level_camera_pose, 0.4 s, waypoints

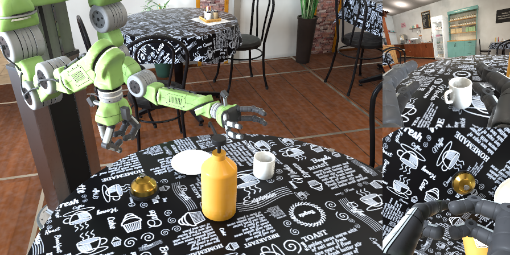R -214 544 852, 0 100 0, 56 0 83, 0, tips 0 0 147, 18 12 108, -18 11 108, -18 -11 109. L 175 604 1065, 60 -9 -80, -79 9 -60, 90, tips 18 53 147, 18 -53 147, -18 -53 147, -18 53 147. Camera 1491, -2 50 87, 100 4 0
R446636463500600500556500583000t500500500i500500500m500500500r500500500 L544651516560491420421509440090t500500500i500500500m500500500r500500500

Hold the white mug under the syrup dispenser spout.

R447636463i500501501 L546655509537530412407505462090
